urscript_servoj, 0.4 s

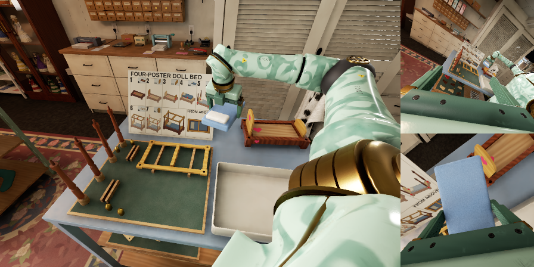R joints 124 83 -116 106 -143 112 61, 429 -534 200, 9 -32 -94, -97 -24 -1, 102. L joints -3 52 55 111 -81 104 -55, 353 405 369, 49 -86 -14, -78 -51 36, 110. Torso joints 319. Base. Head -48 40. Camera 130 -63 545, 51 -57 -64, -74 -67 0
servoj([2.1671, 1.4459, -2.0179, 1.8422, -2.4928, 1.9596, 1.0727]) # right
rq_move(17) # right
servoj([-0.0574, 0.9000, 0.9684, 1.9422, -1.4055, 1.8121, -0.9552]) # left
rq_move(0) # left
set_torso([0.319])
set_base([0.000, 0.000, 0.0000])
set_head([-0.8376, 0.6966])

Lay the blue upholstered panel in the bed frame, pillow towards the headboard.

servoj([2.1635, 1.4945, -2.0020, 1.7251, -2.5596, 2.0622, 1.1352]) # right
rq_move(41) # right
servoj([-0.0580, 0.8997, 0.9694, 1.9424, -1.4057, 1.8128, -0.9555]) # left
set_base([0.000, 0.000, 0.0001])
